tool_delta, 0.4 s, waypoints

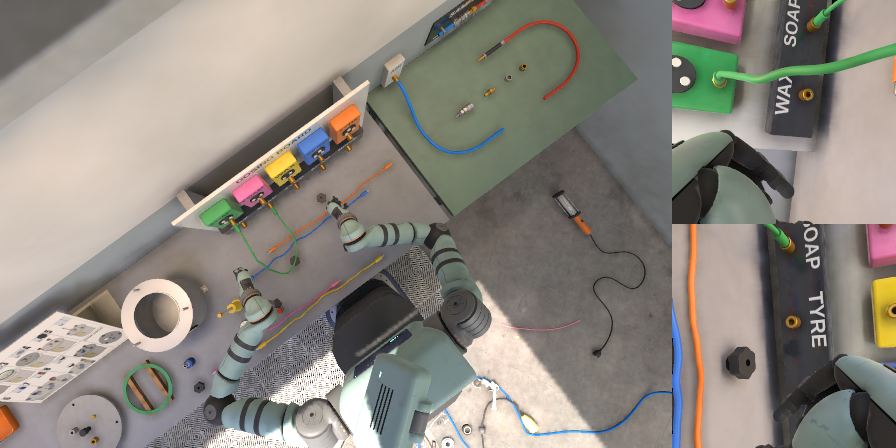R -1 1237 148, 26 84 47, -85 -2 52, 13, tips 13 21 105, 13 57 105, 6 36 62. L -337 1201 -107, -53 85 -3, 24 12 -96, 13, tips 13 -21 104, 12 -57 105, 6 -36 63. Base. Camera 1323, -1 100 6, 100 1 0

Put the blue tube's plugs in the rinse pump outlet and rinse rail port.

R463465536516495528499t500499500i499500500m500500500 L509528539478494477499t500501500i500501500m500500500 B500499500
